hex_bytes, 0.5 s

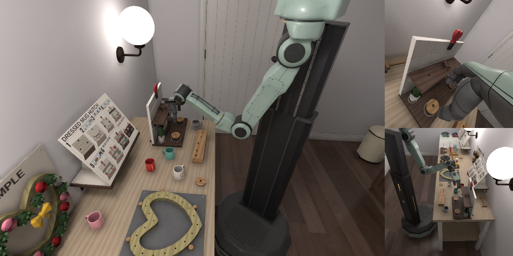R -121 668 1072, -9 99 7, -25 -10 96, 70, tips 19 11 149, 31 101 150, 8 101 150, -13 49 79. Base. Camera 896, 0 58 81, 100 1 0

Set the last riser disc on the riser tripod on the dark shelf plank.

6D928A9FB82B7B57FD629800800800800800800800800800800800800800800800
